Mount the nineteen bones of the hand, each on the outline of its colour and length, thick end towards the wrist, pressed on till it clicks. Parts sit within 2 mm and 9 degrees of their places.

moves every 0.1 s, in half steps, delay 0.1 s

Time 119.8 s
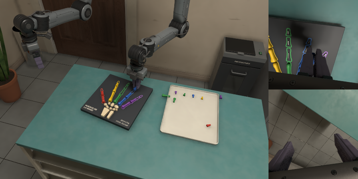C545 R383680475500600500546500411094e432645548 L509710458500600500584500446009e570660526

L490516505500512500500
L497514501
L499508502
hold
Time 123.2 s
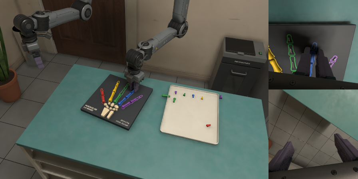C545 R383680475500600500546500411094e432645548 L506716460500600500579500439017e568660526

L513466498500490500500
L526472498500478500500
L548484496500460500500
L568494492500442500500
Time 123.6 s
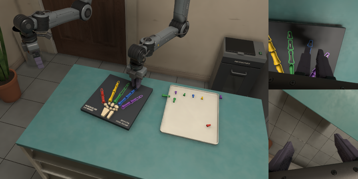C545 R383680475500600500546500411094e432645548 L510709459499600500586500449021e570660527

L586500490500428500500
L597500489500420500500
L603500489501416498500
L603500491501414498500
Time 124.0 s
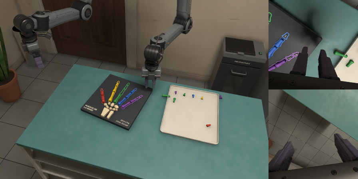C545 R383680475501600500546500411094e432645548 L530709457499600500600501504027e576659534

L601500490500414500500
L601502490500414500500
L603502491501414498500
L603500491501416498500
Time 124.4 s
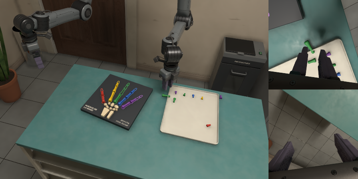C545 R383680475500600500546500411094e432645548 L553709455499600500576501566027e578657540

L602500493501416498500
L601500495501414498500
L601500495498414499500
L601500495498416499500
